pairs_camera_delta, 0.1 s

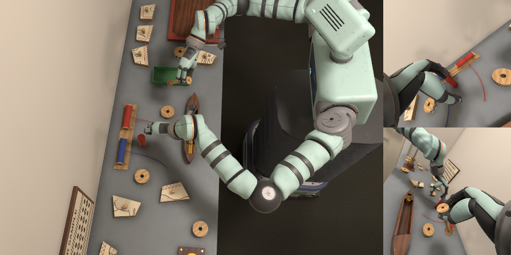R -19 -164 1185, -9 68 73, -60 55 -58, 7, tips 13 30 104, 18 50 105, 3 48 106. L -109 13 1197, -10 20 97, 99 10 8, 57, tips 13 -4 105, 18 -74 106, 3 -73 106. Base. Camera 1213, 4 -41 -91

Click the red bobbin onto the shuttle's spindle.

R: position x=-6 y=-19 z=+29 rotation rx=+7.8 ry=-9.8 rz=-5.7 grip=-7 thumb thumb_x=+0 thumb_y=+7 thumb_z=-2 index index_x=+0 index_y=-2 index_z=-1 middle middle_x=+0 middle_y=-5 middle_z=-2 | L: position x=-45 y=-41 z=+21 rotation rx=-4.2 ry=-1.9 rz=+0.1 grip=-1 thumb thumb_x=+0 thumb_y=+0 thumb_z=+0 index index_x=+0 index_y=+0 index_z=+0 middle middle_x=+0 middle_y=+0 middle_z=+0 | base forward=+0 left=+0 turn_left=+0.0
